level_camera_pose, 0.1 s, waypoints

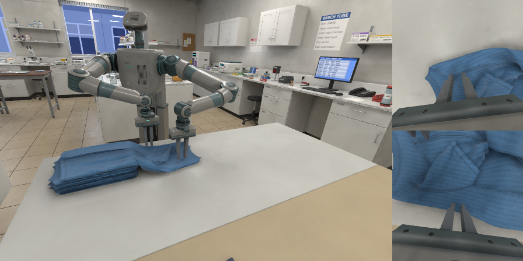R -257 511 999, 3 100 -6, -90 0 -43, 18. L -57 517 881, -2 100 3, -90 0 -43, 26. Base. Camera 555, 1 38 92, 100 -4 0
R436628500503600494410500457018 L486629470498600503410500457026 B500500500

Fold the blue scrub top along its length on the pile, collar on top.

R435631500502600495410500457010 L487632471499600503410500457020
